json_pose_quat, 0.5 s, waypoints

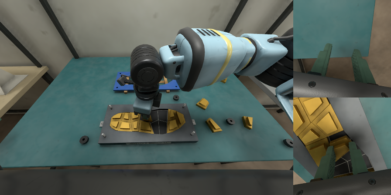R 399 0 54, 0 -1 -100, 97 -25 0, 25. L 317 455 126, -1 0 -100, -97 23 1, 37. Base. Head 0 52. Camera 210 0 389, 62 0 -78, 0 -100 0
{"right": {"position": [0.399, 0.000, 0.054], "rotation": [0.003, 0.791, 0.612, -0.003], "gripper": 0.025}, "left": {"position": [0.317, 0.455, 0.126], "rotation": [0.007, 0.619, -0.785, -0.003], "gripper": 0.037}, "base": [0.000, 0.000, 0.000], "head": [0.000, 0.900]}

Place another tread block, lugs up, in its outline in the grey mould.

{"right": {"position": [0.400, 0.003, 0.045], "gripper": 0.013}, "left": {"position": [0.317, 0.456, 0.126]}}
